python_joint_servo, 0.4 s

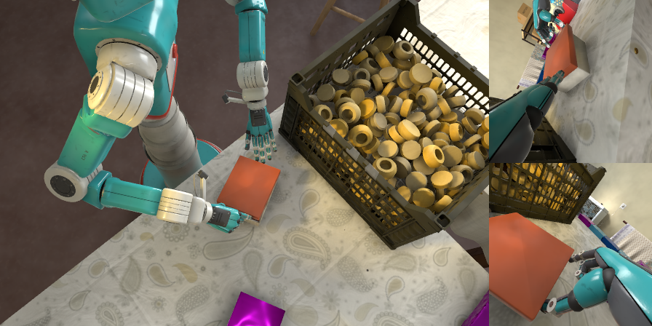R joints -38 21 30 128 46 -43 11, 234 -264 69, 26 27 -93, 93 -32 17, 41, tips 10 -6 81, 10 62 84, 4 29 49, -7 26 44, -14 26 39. L joints 59 24 -100 100 33 -27 16, 268 -71 27, 13 -16 -98, -18 97 -18, 19, tips 36 -68 49, 17 -94 64, 4 -101 67, -12 -96 64, -27 -82 55. Torso joints 341. Camera 265 -454 929, -3 33 -94, 100 8 0
right.servo_j([-0.663, 0.368, 0.523, 2.232, 0.803, -0.759, 0.194])
right.gripper.move(0.041)
right.move_thumb(0.010, -0.006, 0.081)
right.move_index(0.010, 0.062, 0.084)
right.move_middle(0.004, 0.029, 0.049)
right.move_ring(-0.007, 0.026, 0.044)
right.move_little(-0.014, 0.026, 0.039)
left.servo_j([1.022, 0.419, -1.749, 1.737, 0.581, -0.475, 0.277])
left.gripper.move(0.019)
left.move_thumb(0.036, -0.068, 0.049)
left.move_index(0.017, -0.094, 0.064)
left.move_middle(0.004, -0.101, 0.067)
left.move_ring(-0.012, -0.096, 0.064)
left.move_little(-0.027, -0.082, 0.055)
torso.move(0.341)

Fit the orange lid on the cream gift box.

right.servo_j([-0.640, 0.398, 0.520, 2.185, 0.834, -0.749, 0.185])
right.gripper.move(0.039)
right.move_thumb(0.017, -0.005, 0.081)
right.move_index(0.013, 0.060, 0.083)
right.move_ring(-0.007, 0.027, 0.043)
left.servo_j([1.030, 0.372, -1.753, 1.696, 0.598, -0.474, 0.271])
left.gripper.move(0.023)
left.move_index(0.024, -0.098, 0.058)
left.move_middle(0.003, -0.105, 0.063)
left.move_little(-0.026, -0.082, 0.055)
